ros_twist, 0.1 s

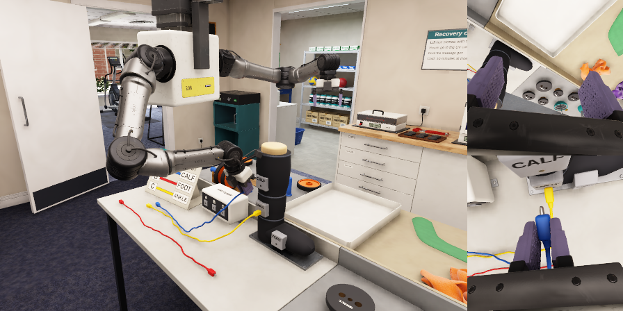R 375 -101 1067, 13 47 -88, 96 -27 0, 16. L 509 371 1334, 8 -5 -100, 97 24 7, 94. Base. Camera 890 -985 1517, -52 80 -30, 84 54 0

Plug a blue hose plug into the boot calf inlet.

right_twist: {linear: {x: 0.028, y: 0.030, z: 0.010}, angular: {x: 0.00, y: 0.00, z: 0.00}}
right_gripper: {position: 0.000}
left_twist: {linear: {x: 0.000, y: 0.000, z: 0.000}, angular: {x: 0.00, y: 0.00, z: 0.00}}
left_gripper: {position: 0.094}
cmd_vel: {linear: {x: 0.000, y: 0.000}, angular: {z: 0.00}}
